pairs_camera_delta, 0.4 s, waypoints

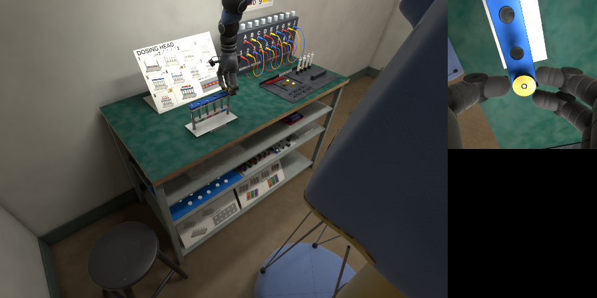R 20 -258 1054, 1 73 69, -35 -64 68, 25, tips 0 -25 159, 15 23 160, -15 23 160. Base. Camera 1474, -1 -73 -68

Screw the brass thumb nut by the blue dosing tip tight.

position x=-1 y=+0 z=+0 rotation rx=-0.1 ry=+5.1 rz=+4.8 grip=-9 thumb thumb_x=+0 thumb_y=+2 thumb_z=+0 index index_x=+0 index_y=-7 index_z=+0 middle middle_x=+0 middle_y=-7 middle_z=+0 | base forward=+0 left=+0 turn_left=+0.0
